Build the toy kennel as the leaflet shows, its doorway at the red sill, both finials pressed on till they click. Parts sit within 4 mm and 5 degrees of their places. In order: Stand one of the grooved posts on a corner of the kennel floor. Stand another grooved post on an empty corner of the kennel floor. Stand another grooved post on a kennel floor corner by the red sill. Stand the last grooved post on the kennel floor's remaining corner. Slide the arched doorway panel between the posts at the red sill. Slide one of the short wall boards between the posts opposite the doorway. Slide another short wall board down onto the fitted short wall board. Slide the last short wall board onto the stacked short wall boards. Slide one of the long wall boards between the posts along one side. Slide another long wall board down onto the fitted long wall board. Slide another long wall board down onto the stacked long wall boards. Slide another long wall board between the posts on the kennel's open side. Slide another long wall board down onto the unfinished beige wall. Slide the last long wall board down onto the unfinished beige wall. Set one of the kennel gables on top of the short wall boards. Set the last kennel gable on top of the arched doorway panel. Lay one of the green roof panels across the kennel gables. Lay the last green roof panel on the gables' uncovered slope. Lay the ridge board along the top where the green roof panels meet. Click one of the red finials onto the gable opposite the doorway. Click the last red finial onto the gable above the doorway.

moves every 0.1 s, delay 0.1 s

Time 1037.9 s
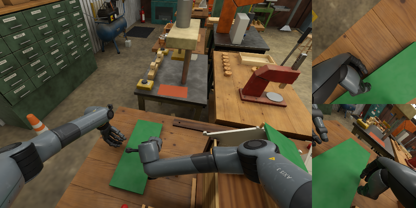C543 R495679352501600501524499597022t516527624i525566625m506566625r486566621e567592300 L453678370579558480556418485026t517475624i525432625m506432625r486432621e413591293 E500543

hold
R500500499
hold
hold
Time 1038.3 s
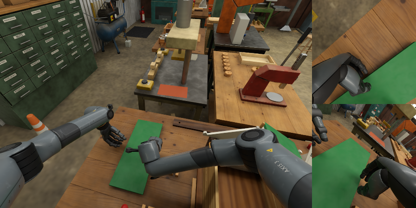C543 R495679352501600500524499597022t516527624i525566625m506566625r486566621e566589302 L453678370579558480556418485026t517475624i525432625m506432625r486432621e413591293 E500543

R500501500
R500509500
R499517500
R500518500
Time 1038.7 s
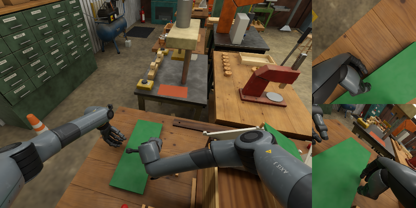C543 R495683352501600500524499597022t516527624i525566625m506566625r486566621e565591301 L453678370579558480556418485026t517475624i525432625m506432625r486432621e413591293 E500543

R500515500
R502512500e496503498
R503509499e498502499
R504510498i500502500e500503498
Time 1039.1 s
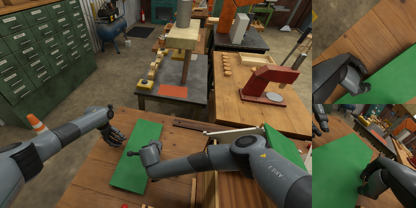C543 R496688352501600501524499597022t516527624i525565625m506566625r486566621e563593300 L453678370579558480556418485026t517475624i525432625m506432625r486432621e413591293 E500543

R503510498 L501501500
R502508498 L507503498
R502507498499501500500 L514506497
R502507498i500503501 L520508496
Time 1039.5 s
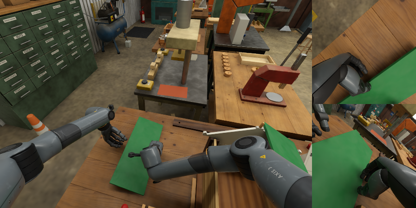C543 R497689353500600502525498597022t516527624i525565624m506566625r486566621e563594300 L456679369579558480556418485026t517475624i525432625m506432625r486432621e414592293 E500543

Ri500503501 L523508495
Ri500504501 L523508495
L520507496
Ri500505501 L516506497
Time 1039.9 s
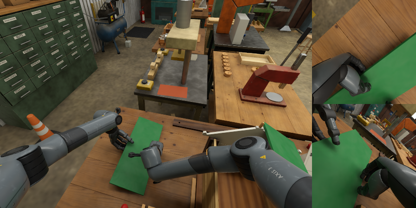C543 R497689352500600502525498597022t516527624i525564624m506566625r486566621e563594300 L465682367579558480556418485026t517475624i525432625m506432625r486432621e417594293 E500543

L512504498
Ri500505502 L506503500
hold
Ri500505502
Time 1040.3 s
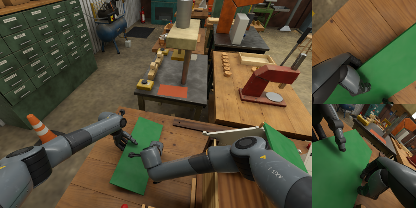C543 R497689352500600502525498597022t516527624i525565624m506566625r486566621e563594300 L469684366579558480556418485026t517475624i525432625m506432625r486432621e418595293 E500543

Ri501506502 L500500501
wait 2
Ri501507502
hold
L500502502
L499502503
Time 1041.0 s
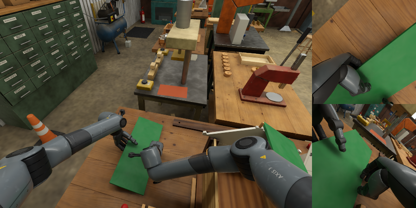C543 R497689352500600502525498597022t516527624i525565625m506566625r486566621e563594300 L469684366579558480556418485026t517475624i525432625m506432625r486432621e418595293 E500543

hold
Ri501507501 L500501502
Ri501508501
hold
Lt500493500i500505500m500505500r500504500
hold
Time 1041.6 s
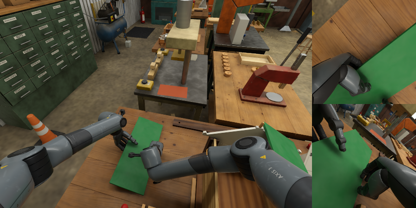C543 R497689352500600502525498597022t516527624i525565624m506566625r486566621e563594300 L469684366579558480556418485026t517475624i525432625m506432625r486432621e419595293 E500543

Lt500494500i500505500m500505500r500504500
Ri501508502 Lt500494500i500505500m500505500r500505500
Lt500495500i500501500m500503500r500500501
Lt500495500m500500499r500499500
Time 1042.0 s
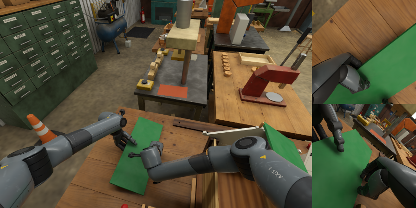C543 R497689352500600502525498597022t516527624i525566624m506566625r486566621e563594300 L469684366579558480556418485012t517466624i525438625m506438625r486437621e419595293 E500543

Lt500494499m500499499
Lt500494500
Lt500499500i500502500m500501500r500501500
Lt502485494i499511497m500506498r500503499
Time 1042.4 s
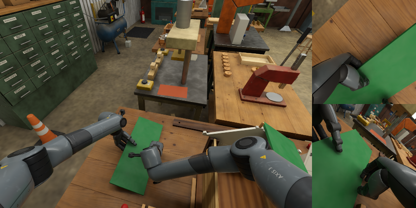C543 R497689352500600502525498597022t516527624i525566624m506566625r486566621e563594300 L469684366579558480556418485008t517461624i525437625m506436625r486435621e419595293 E500543

Lt505470484i498520492m500511496r500505498
Ri501509502 Lt507461475i498525488m500514494r501507498
Lt507463477
Lt507463477i498525488
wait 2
R501495500i501509503
R501483500
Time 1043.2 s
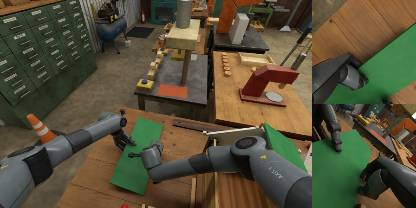C543 R497688352500600502525498597023t516527624i525567625m506566625r486566621e564593300 L469684366579557480555418485003t516458622i525439625m506438624r486437621e419595293 E500543

R502469503499499500500i500499500e514481509
R503460504499498500500i499493498e516476511 L500499500
R507453507500496499500i499493498e521472510 L500491499
R510450509500495499500e524469508 L500483499
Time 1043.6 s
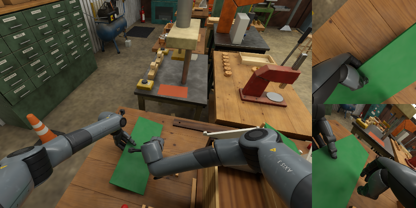C543 R498675353500600501523499597024t516527624i526569626m506566625r486566621e571584303 L469683366580557480555418485003t516458622i525439625m506438624r486437621e417595292 E500543

R512448511500495500500i500498499e525467506 L500478500
R512448512499494500500e523467504 L500475500
R512448512499494500500e522466502 L500469500
R511447511500494500500 L500464500
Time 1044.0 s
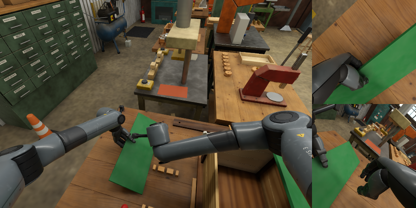C543 R503652358500600501515499599022t516527624i525566624m506566625r486566621e582570305 L469674365579558480556418485002t516458623i525440624m506439624r486439620e411591291 E500543

R511448511500494500500 L500460500
R511448511500494500500 L500458499i498523490e484482500
R511448511500495500500 L500455500e485480501
R511448511500495500500 L500456500e487482500
